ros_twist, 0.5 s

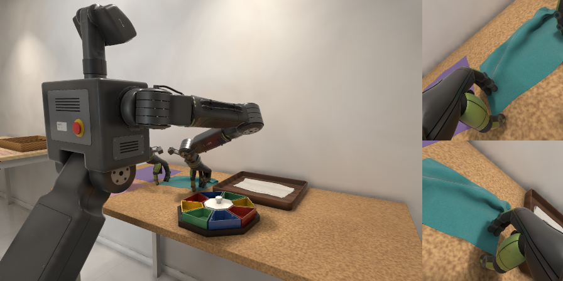R 451 -70 15, 1 5 -100, 100 2 2, 44, tips 15 17 125, 24 76 126, 6 76 125, -10 40 66, -21 39 59. L 430 128 15, 1 -6 -100, -100 1 -1, 44, tips 15 -17 125, 24 -76 125, 6 -76 125, -10 -40 66, -21 -40 59. Base. Camera -447 -693 386, 84 52 -14, 53 -85 1

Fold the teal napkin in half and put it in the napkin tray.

right_twist: {linear: {x: 0.000, y: 0.000, z: 0.000}, angular: {x: 0.00, y: 0.00, z: 0.00}}
right_gripper: {position: 0.033}
right_thumb: {thumb_x: 0.000, thumb_y: 0.012, thumb_z: 0.000}
right_index: {index_x: -0.001, index_y: -0.012, index_z: 0.000}
right_middle: {middle_x: 0.000, middle_y: -0.009, middle_z: 0.001}
right_ring: {ring_x: 0.000, ring_y: 0.000, ring_z: 0.000}
right_little: {little_x: 0.000, little_y: 0.000, little_z: 0.000}
left_twist: {linear: {x: 0.000, y: 0.000, z: -0.001}, angular: {x: 0.00, y: 0.02, z: 0.00}}
left_gripper: {position: 0.035}
left_thumb: {thumb_x: 0.000, thumb_y: -0.011, thumb_z: 0.000}
left_index: {index_x: 0.000, index_y: 0.010, index_z: 0.000}
left_middle: {middle_x: 0.000, middle_y: 0.008, middle_z: -0.001}
left_ring: {ring_x: 0.000, ring_y: 0.000, ring_z: 0.000}
left_little: {little_x: 0.000, little_y: 0.000, little_z: 0.000}
cmd_vel: {linear: {x: 0.000, y: 0.000}, angular: {z: 0.000}}
